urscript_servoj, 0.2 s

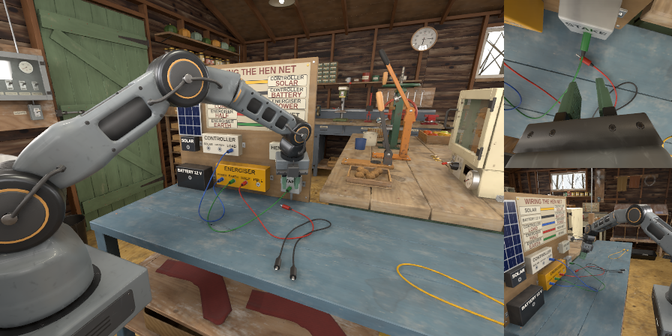R joints 29 49 68 19 53 -62, 622 -254 114, 31 12 -94, 40 -92 1, 27. Torso joints 485. Base. Camera -89 -457 375, 87 41 -28, 43 -90 -1
servoj([0.5020, 0.8493, 1.1831, 0.3274, 0.9188, -1.0845])
rq_move(182)
set_torso([0.485])
set_base([0.000, 0.000, 0.0000])

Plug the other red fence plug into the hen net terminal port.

servoj([0.5312, 0.9861, 0.9699, 0.3430, 1.0805, -1.3383])
